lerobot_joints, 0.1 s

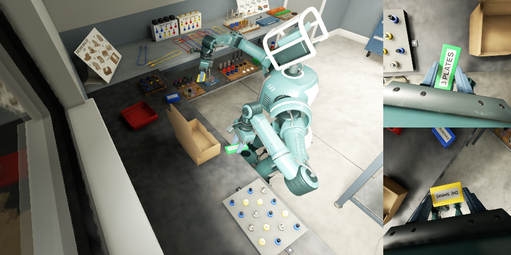R joints 106 33 -79 95 -85 102 -117, 485 -127 1111, 21 1 -98, 1 -100 -1, 69. L joints 73 92 -40 144 -75 107 -102, 267 334 1051, 19 10 -98, 42 -91 -1, 37. Torso joints 361. Base. Camera 319 972 1831, 16 -68 -72, -98 -16 -6
{"right_j1.pos": 106.3, "right_j2.pos": 32.8, "right_j3.pos": -79.0, "right_j4.pos": 94.9, "right_j5.pos": -85.0, "right_j6.pos": 102.5, "right_j7.pos": -117.1, "right_grip.pos": 63, "left_j1.pos": 73.4, "left_j2.pos": 91.7, "left_j3.pos": -40.3, "left_j4.pos": 143.6, "left_j5.pos": -74.9, "left_j6.pos": 106.6, "left_j7.pos": -102.2, "left_grip.pos": 34, "t1.pos": 361.4, "forward.pos": 0.0, "left.pos": 0.0, "turn_left.pos": 0.0}

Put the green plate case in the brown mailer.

{"right_j1.pos": 106.3, "right_j2.pos": 32.9, "right_j3.pos": -79.0, "right_j4.pos": 95.0, "right_j5.pos": -85.0, "right_j6.pos": 102.4, "right_j7.pos": -117.2, "right_grip.pos": 55, "left_j1.pos": 73.5, "left_j2.pos": 91.5, "left_j3.pos": -40.2, "left_j4.pos": 143.6, "left_j5.pos": -74.9, "left_j6.pos": 106.8, "left_j7.pos": -102.1, "left_grip.pos": 27, "t1.pos": 361.4, "forward.pos": 2.8, "left.pos": -22.4, "turn_left.pos": 6.0}
